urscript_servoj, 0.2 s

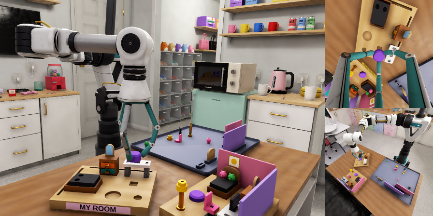R joints 103 56 -97 87 94 -89 -82, 653 -408 117, 0 1 -100, -38 92 1, 35, tips 0 -23 199, 21 12 199, -21 12 199. Torso joints 266. Base. Camera 1124 -841 374, -64 74 -20, 75 66 3
servoj([1.7949, 0.9750, -1.6872, 1.5170, 1.6356, -1.5510, -1.4260])
rq_move(204)
set_thumb([0.000, -0.023, 0.199])
set_index([0.021, 0.012, 0.199])
set_middle([-0.021, 0.012, 0.199])
set_torso([0.266])
set_base([0.000, 0.000, 0.0000])

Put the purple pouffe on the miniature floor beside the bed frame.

servoj([1.7931, 0.9954, -1.6925, 1.3929, 1.6304, -1.5552, -1.5588])
rq_move(226)
set_thumb([0.000, -0.016, 0.198])
set_index([0.010, 0.006, 0.196])
set_middle([-0.011, 0.006, 0.196])
set_base([0.000, 0.000, 0.0001])
